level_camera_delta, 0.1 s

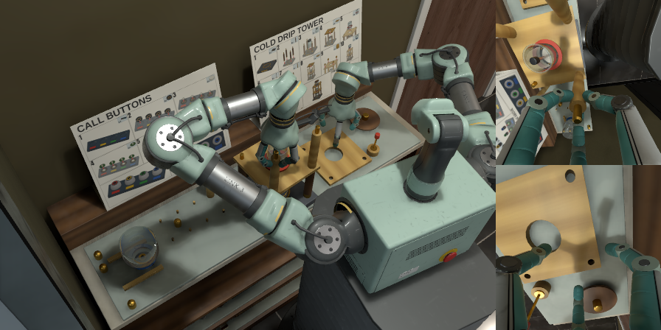R 293 1286 1140, 0 100 0, 19 0 98, 92, tips 0 -54 147, 47 26 147, -47 27 147. L 71 1030 816, -4 100 1, 82 3 -56, 18, tips 0 16 145, 14 -9 146, -16 -9 146. Base. Camera 1345, 0 79 61, 100 0 0

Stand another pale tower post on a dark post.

R500500500500500500501t500500500i500500500m499500501 L500502500500500500496t500501500i500499500m500499500 B500500500
